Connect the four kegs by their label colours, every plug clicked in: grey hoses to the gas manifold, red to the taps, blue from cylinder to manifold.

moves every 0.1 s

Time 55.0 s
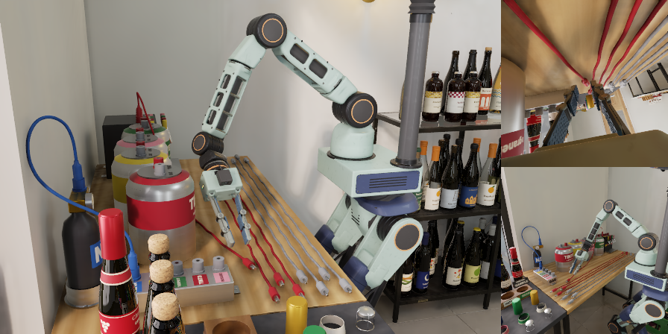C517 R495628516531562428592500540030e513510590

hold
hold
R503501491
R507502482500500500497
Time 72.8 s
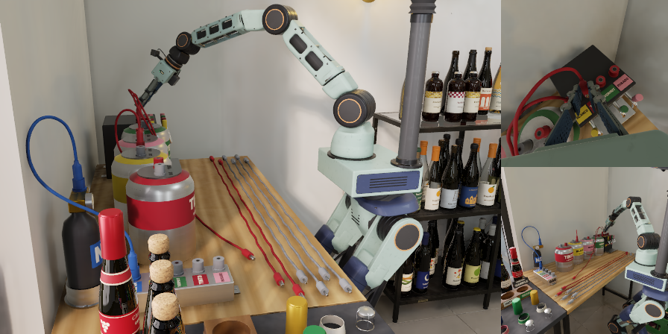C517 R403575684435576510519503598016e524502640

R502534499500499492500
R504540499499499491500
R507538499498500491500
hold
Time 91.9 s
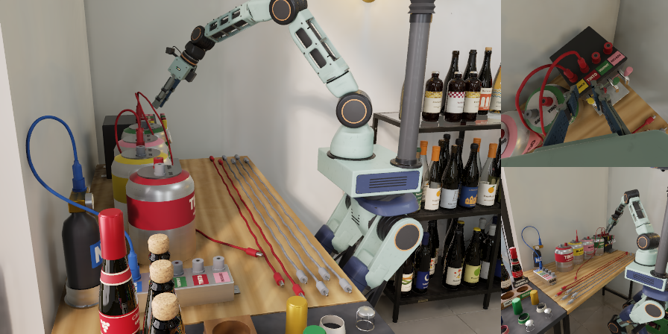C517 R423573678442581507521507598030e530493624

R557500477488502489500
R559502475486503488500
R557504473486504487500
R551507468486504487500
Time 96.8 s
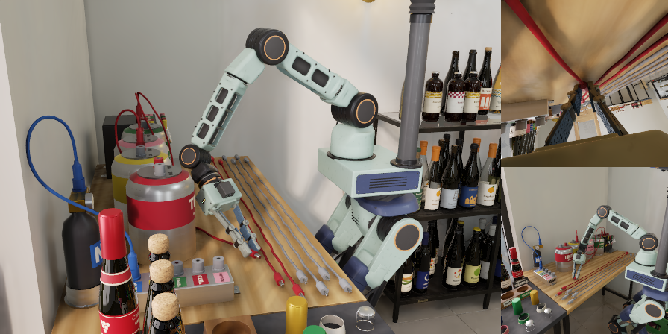C517 R502635516552564443574500567016e513519574

hold
hold
hold
R498497500
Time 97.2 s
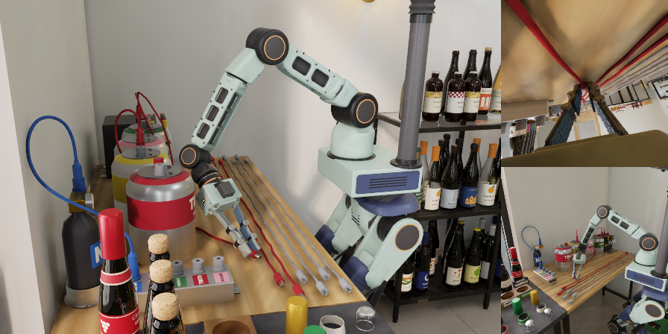C517 R502635516552564443574500567016e513519574

R498490500
R498476502501499505500
R496464504501497511500
R492454509501493521500
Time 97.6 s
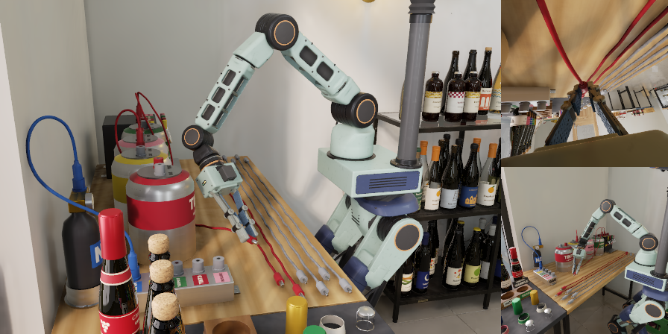C517 R500623517545571445572509569016e519509576

R487448513501490531500
R484444517501486538500
R482445519502482540500
R482448519504481537500
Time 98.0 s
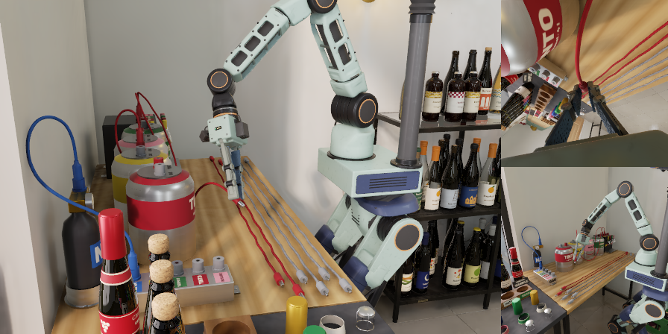C517 R493599525510587452539541583016e545486587

R481448518506481534500
R482449518508482531500
R482451518510483528500
R483452518511485526500
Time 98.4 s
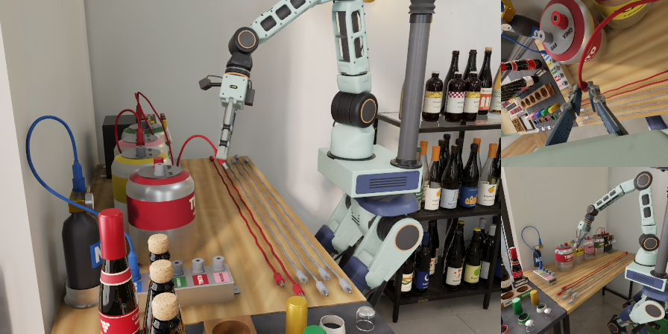C517 R485577533480590462496538592016e566478599

R482454517511487524500
R481459513511490522500
R477468507511492520500
R472481498510493518500
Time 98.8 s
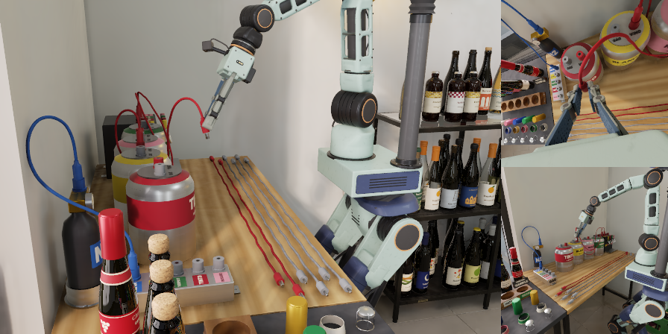C517 R476561538456585471472518594016e575476606

R467493491508494516500
R464501485506496513500
R463505482505497511500
R465507483504498508500
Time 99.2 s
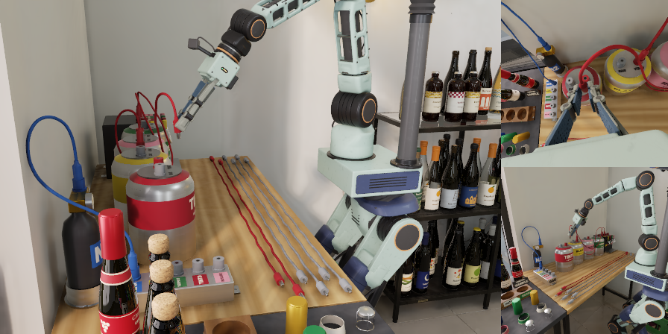C517 R460561531443579476464503593016e568477599

R469508486502498505500
R477509491500499503500
R485510495500500502500
R492508498
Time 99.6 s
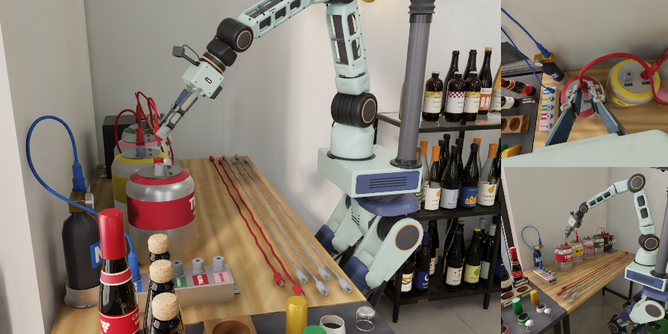C517 R451565527440577476463500593016e560480592

R497505499
hold
hold
hold
R501507500500500501500
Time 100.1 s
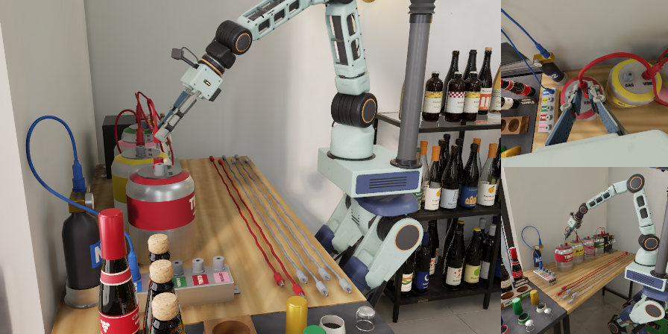C517 R451566527440577476463500593016e559481591

R501513500499500502500
R501515500
R501515501499500501500
R501513501
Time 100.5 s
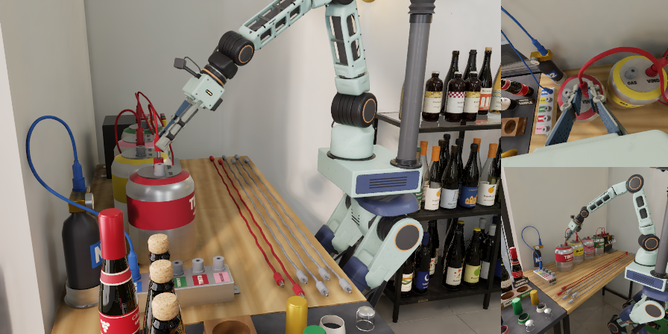C517 R451572527439575475463500593016e559481589

R500511500
R501515500501500498500
R502521500502500495500
R502524500503500494500
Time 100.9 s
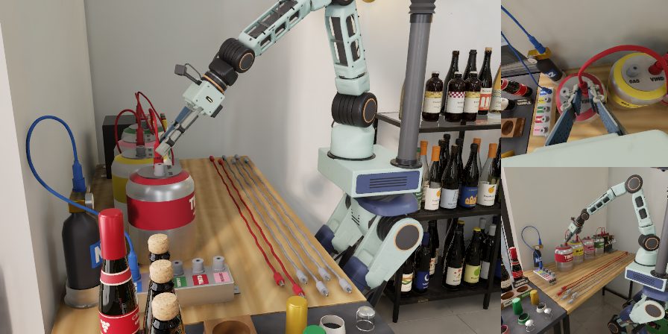C517 R451575527438575475463501593016e558482588

R502530501504500494500
R503527501503500494500
hold
hold
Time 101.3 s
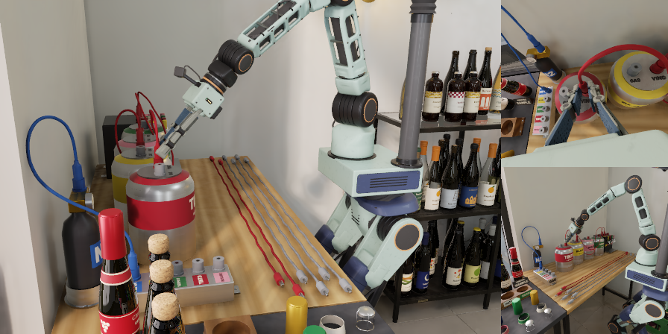C517 R451576527439575474463501593016e557482587

R502514500503500497500
R501503500502500500514
R500501500501500500500
R499499499
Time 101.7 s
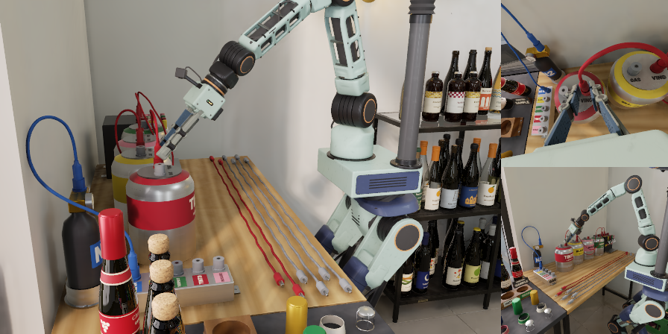C517 R451577527438574475463500593023e558482587

hold
hold
hold
R504498502
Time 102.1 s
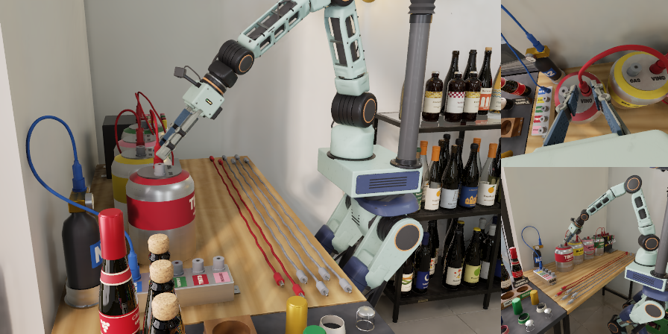C517 R451576527439575475463500593030e558482587

R509495504
R517491507
R525489512502499499500
R532490520506498497500
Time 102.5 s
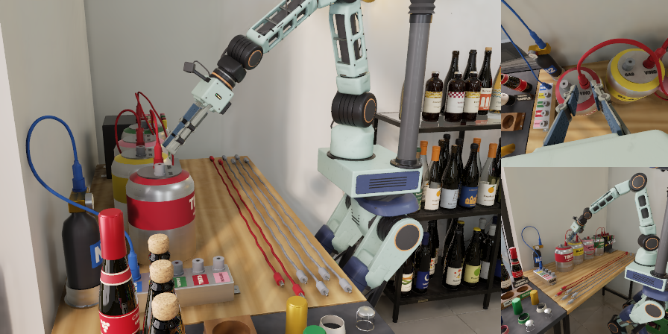C517 R458573530439575476462499593030e564479593

R538493527511497494500
R541498534516496492500
R540503540520495490500
R533507546522494489500
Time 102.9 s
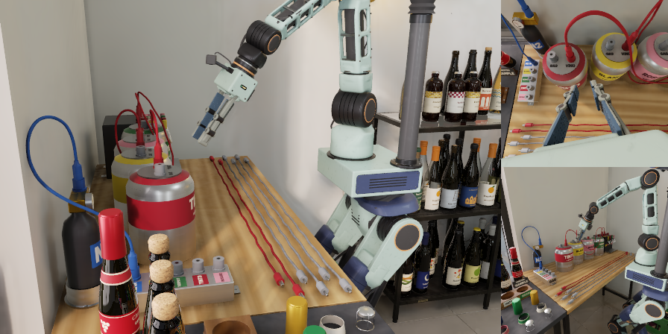C517 R475571545448585490455483588030e573476603

R522510550522493490500
R510513556522493490500
R500516559521493490500
R495518561521492491500
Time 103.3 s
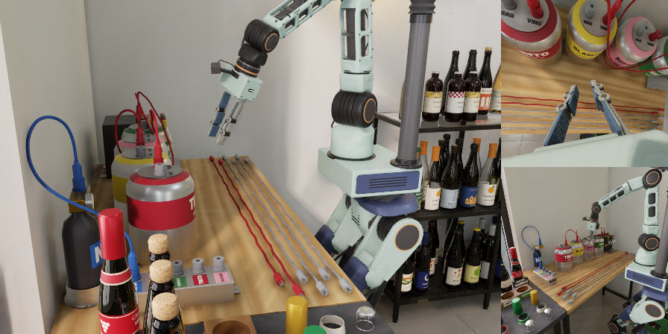C517 R481577569461591513442465574030e573476605

R494518561521491492500
R494518562520491492500
R493518561518491493500
R493519562518491493500
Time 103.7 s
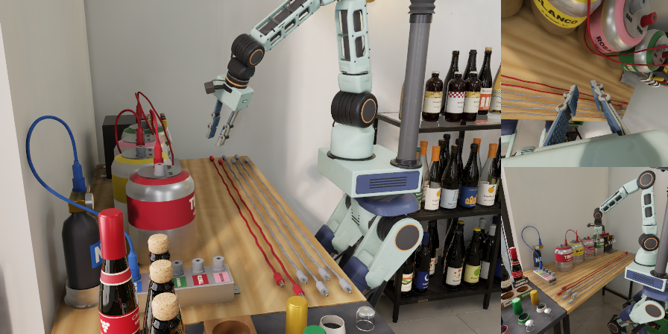C517 R478585596468588535428454552030e568477602

R494518561517490493500
R494518562516489493500e484503491
R494518563514490493500
R494518561513490492500
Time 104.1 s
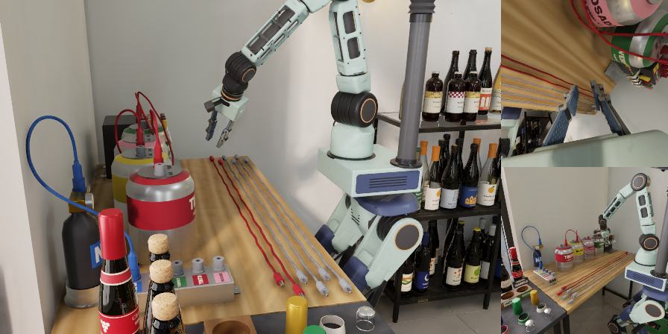C517 R475593624471582550417453529030e561478599

R494518562513489492500
R494518564513489491500
R494518563512490491500
R493518562510490490500
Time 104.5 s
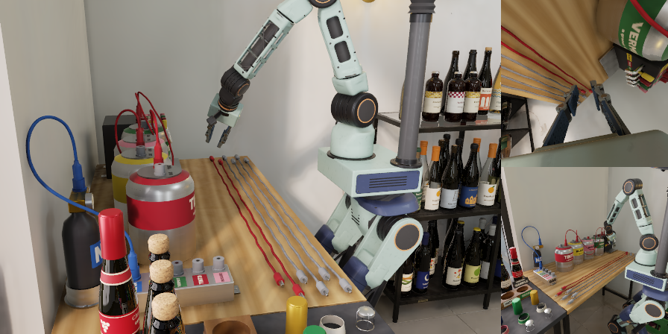C517 R473600648473576559408461509030e548483597

R493518562510490489500
R493518563510491489500
R493518563509491489500
R493518563509491489500
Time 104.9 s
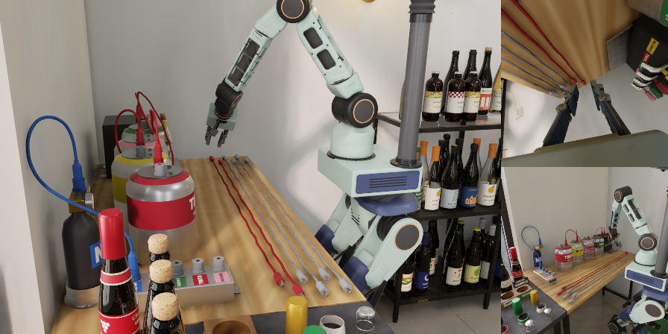C517 R470609679478571567403480489030e530492598

R493518561509492489500
R494521554508494490500
R494523544507496492500
R495525530505497495500
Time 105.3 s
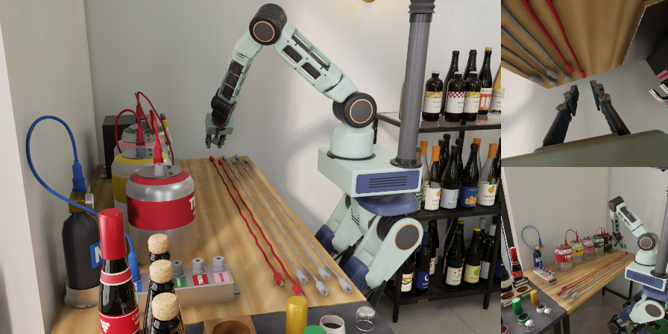C517 R467618703483565574402498479030e513507603

R496526517502498498500
R497519508
R497513502e491515497
R499507500
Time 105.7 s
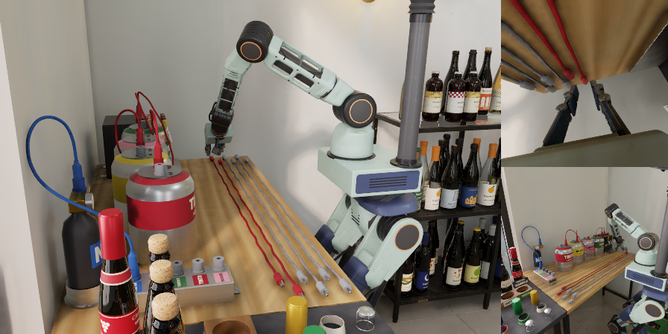C517 R466627708483564575403500477030e505518602

hold
R500499500500500500500
hold
hold
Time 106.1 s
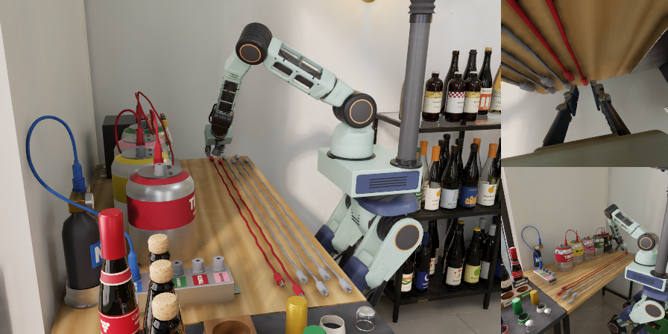C517 R466627708482564575403500477030e505518601

R497503509
R495505518
R493508524
R492508524500500500497
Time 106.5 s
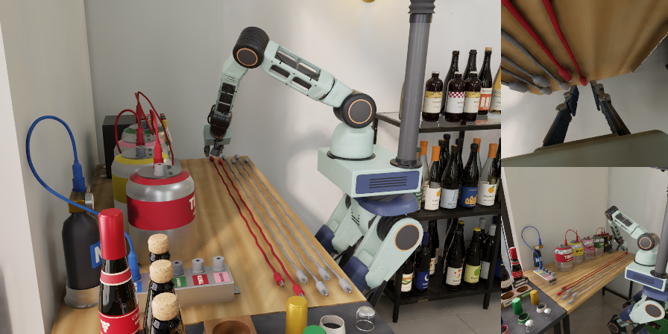C517 R464629715483564575403500477030e502522606

R494511518
R495513509
R496512503
R497509500
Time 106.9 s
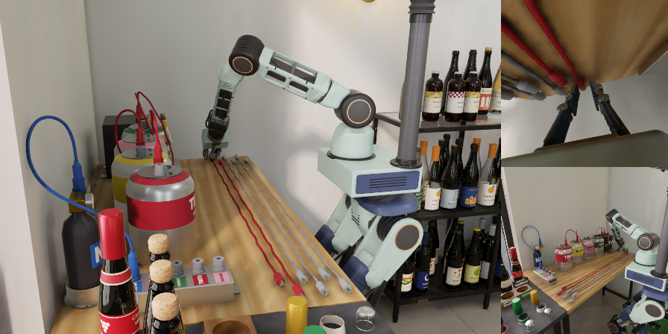C517 R462634720483564575403500477027e499527611

R499505500
hold
hold
R500503500499500500490
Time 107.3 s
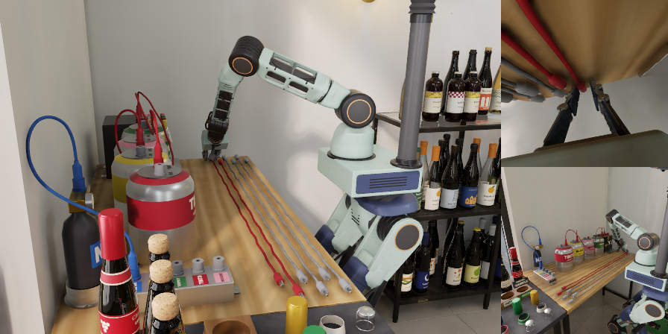C517 R462635720483564575403500477027e499528611

R500503500499500500490
R500503500500500500490
R498503499500500500481
hold
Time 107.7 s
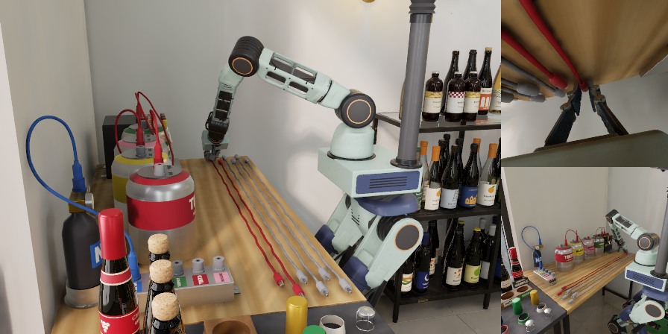C517 R462635720483564575402500478017e499528611

hold
hold
hold
hold
hold
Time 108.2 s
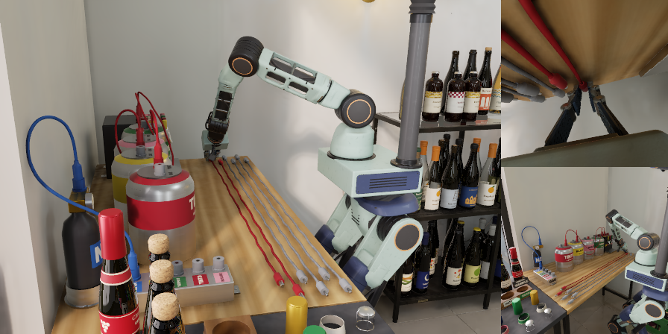C517 R462635720483564575402500478016e499528611

R498497499
R498489499e506488502
R498476497499501502500e513475505
R498467493498503505500e519466505
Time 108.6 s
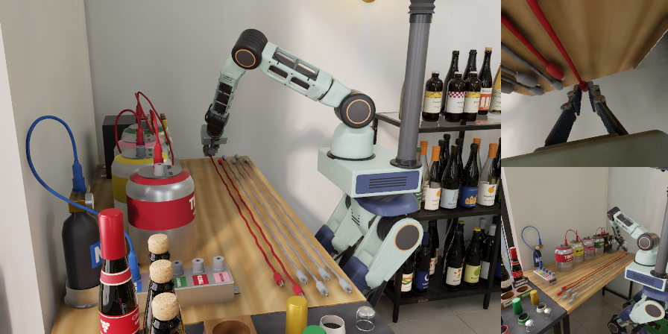C517 R461628719482564574402497479016e502523612

R494462485496506510500
R491459478495509514500
R488459472493512517500
R486459468492514519500
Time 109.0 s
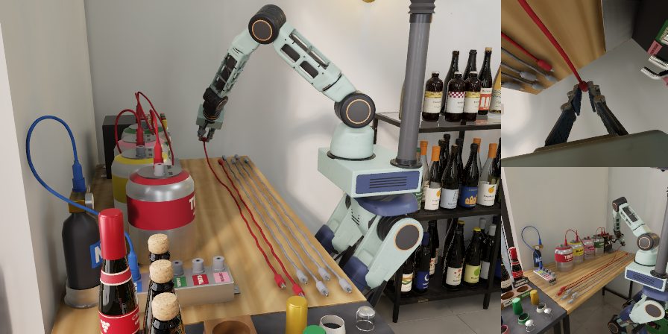C517 R457610708478566572404474495016e514505613

R485459468492516519500
R484458467492517519500
R484459468491517518500
R484457468490518518500
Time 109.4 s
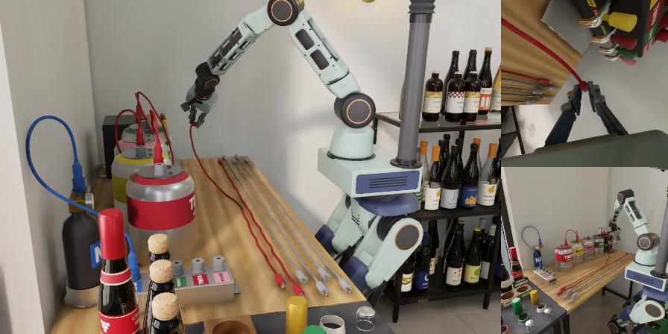C517 R450591694477569568417449524016e527493611

R485457471489519516500
R484457472488519516500
R483458474487518516500
R480461478485518515500
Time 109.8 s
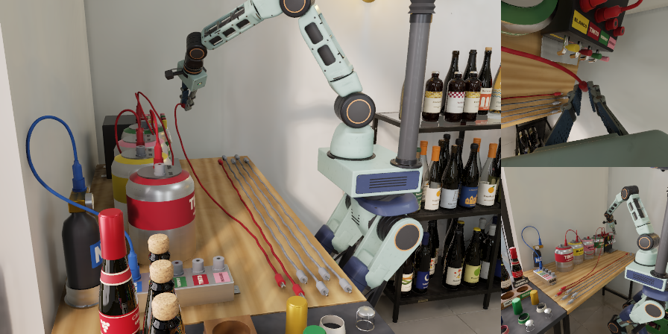C517 R443573681478576561443440555016e535488611

R475470489483518515500
R470480501483517516500
R465490511482516516500
R461495516480516517500
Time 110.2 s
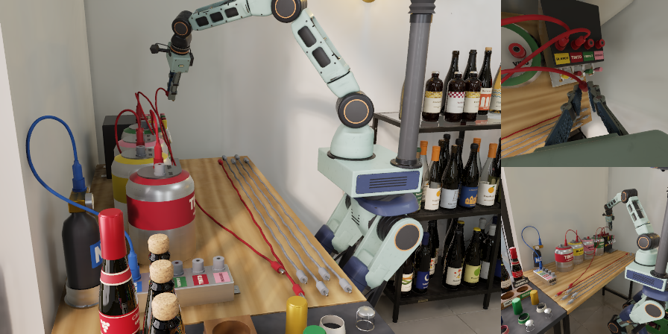C517 R429564681473586544474450583016e530492617

R461499520480515519500
R462499520480514520500
R463500521479514522500
R464502520480513522500
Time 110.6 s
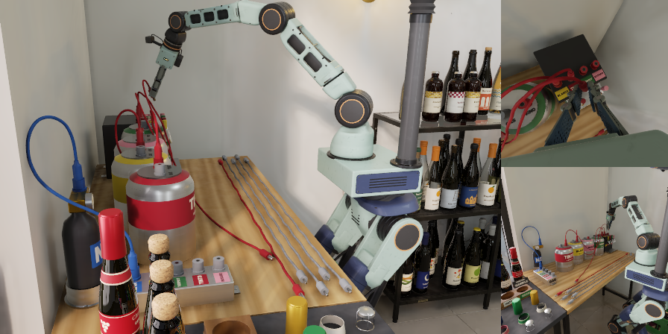C517 R414564688458587526502472596016e522501631

R468504518482512521500
R473506515485510518500
R480509512490507513500
R488511508495504508500
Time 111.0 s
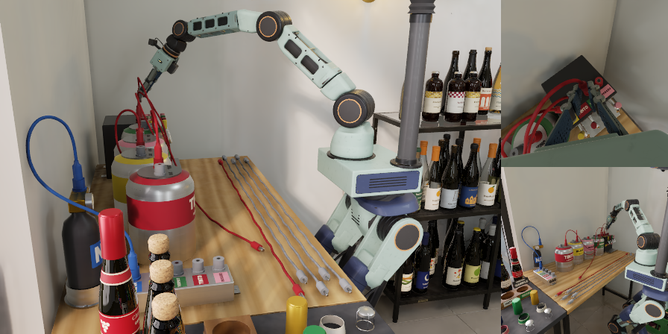C517 R401567695439578515521499598016e520506641

R494509503498502504500
R498506501
R499503501
hold
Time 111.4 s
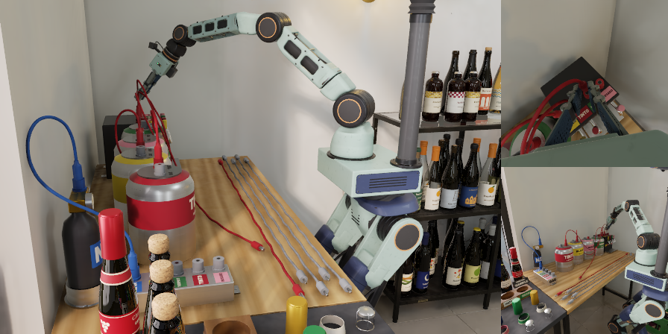C517 R400569695437577514523500597016e520507642

hold
hold
R500507499
R500513499499500500500
R499515500
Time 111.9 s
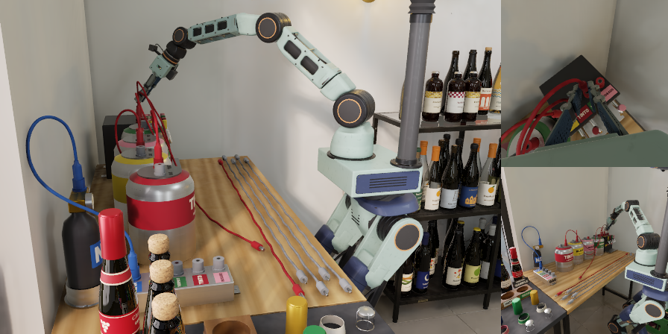C517 R400572695437577514522500597016e520508643

R500514501
R500513500
R500512499500500499500
R501516500499500497500
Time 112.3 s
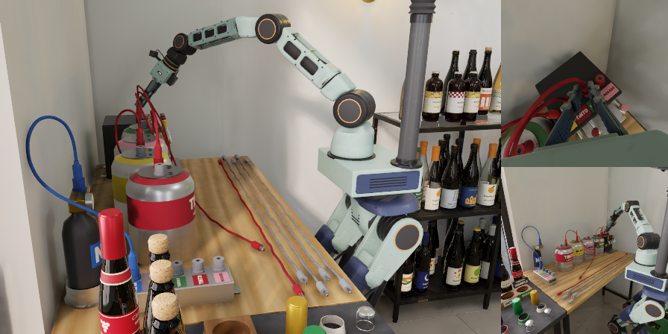C517 R400576695437576514523501597016e519509643

R501524500499500495500
R501531500499500494500
R502535500498500493500
R502535500
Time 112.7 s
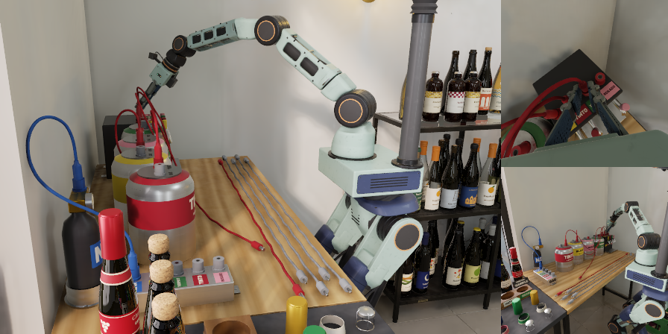C517 R400579695438577515523500597016e518511643

R502532500
R502531500498500493500
hold
R502529500
R501516500499500496500
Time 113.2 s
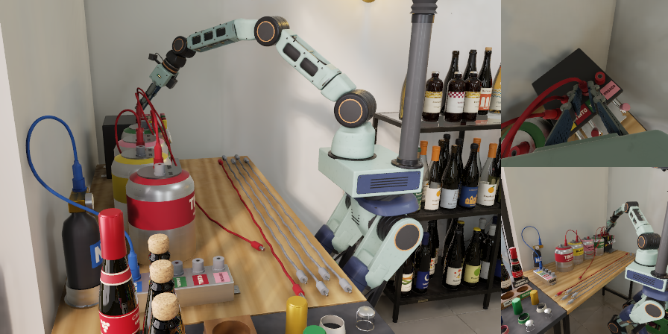C517 R400579695438577514523500597016e518511644

R500504500500500500514
R500501500
hold
hold
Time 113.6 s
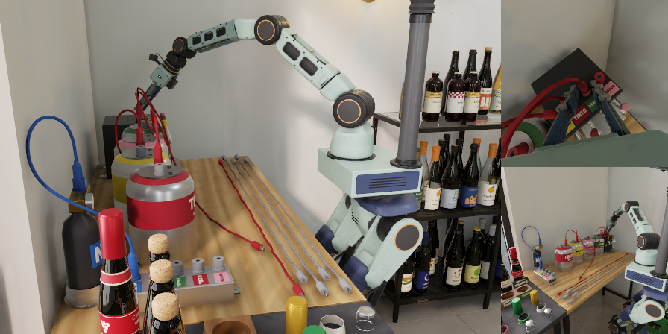C517 R400580696438577515523500597030e519509643

hold
hold
R504497498
R510494496
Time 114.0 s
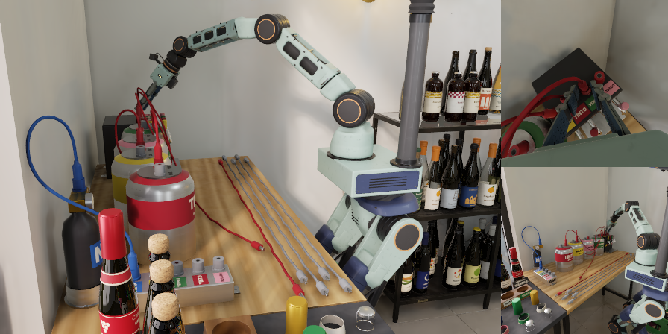C517 R401579695438577514523500597030e519509643

R519491494
R527489492499500499500
R537490488497502496500
R545492484495503493500
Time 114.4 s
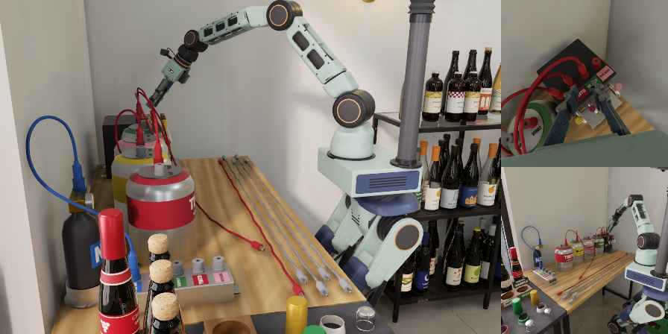C517 R415575690441580513524502597030e528499639

R551496478493504490500
R556501475491505488500
R558502473491506487500
R557503471491506486500
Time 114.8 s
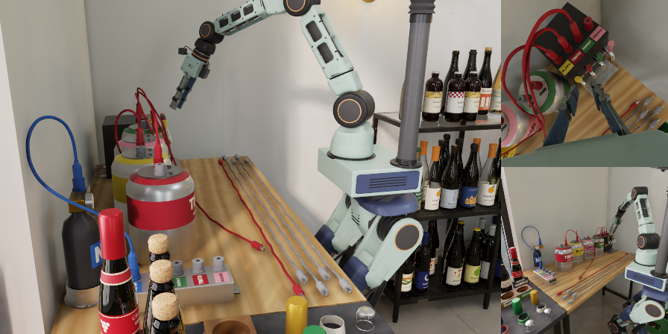C517 R436574681453588508532508594030e541488631

R551505467490505485500
R544509460490505485500
R533513454490506486500
R525515446490506486500
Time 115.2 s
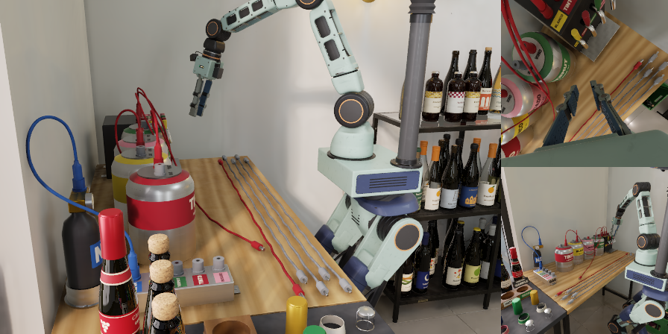C517 R457578661475597497543515589030e548483625

R521518441490506485500
R518518440490505486500
R518519439490505486500
R518519440491506486500
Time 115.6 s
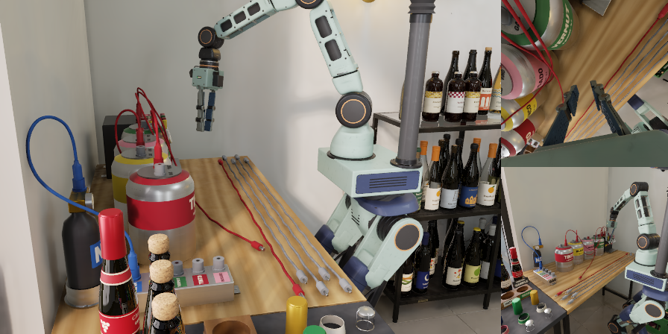C517 R466586635494599484554516583030e547483620

R518519439490506486500
R518518439490505487500
R519519440490505487500
R519519440490506487500
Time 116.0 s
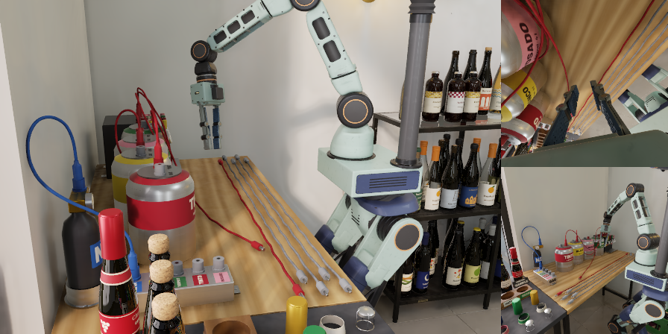C517 R474595608512595471564515575031e542485616

R518519441490506487500
R518519442491505487500
R519520440490505487500
R519519440490506488500
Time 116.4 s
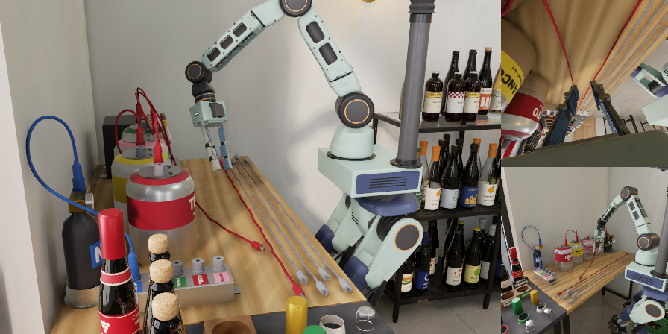C517 R483603582527586456573511568030e534489612

R518519442490506488500
R519520440490506487500
R519520441491506487500
R519520442491506488500
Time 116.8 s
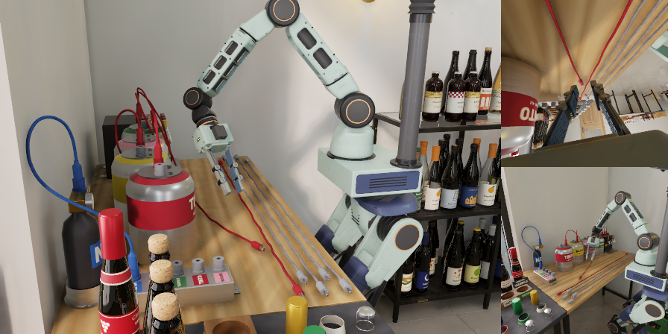C517 R490611559538574445579505561030e524496608

R517522448491505490500
R514525457493504492500
R510526471496503495500
R507526483497502498500
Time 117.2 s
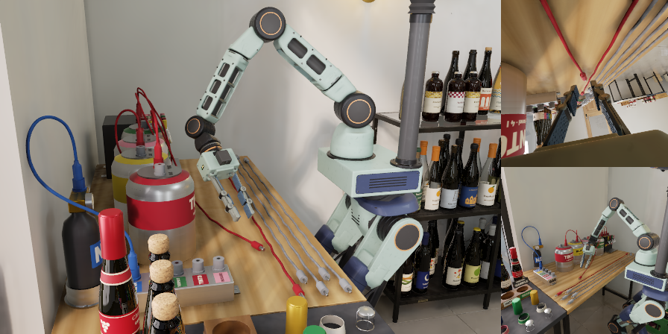C517 R498623539544563435583500556030e514506604

R503521492
R501514497500501500500
R500506499
hold
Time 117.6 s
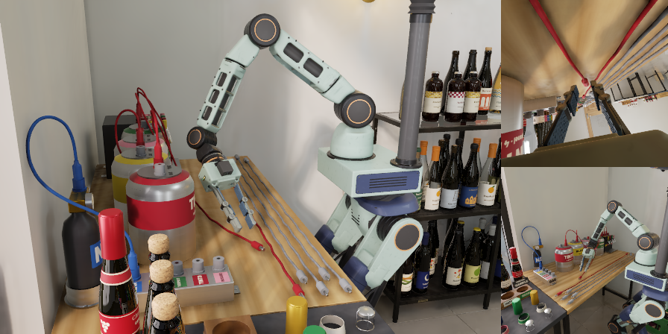C517 R498628537543562434584500555030e510510604

R500500501
hold
hold
hold
R504502492
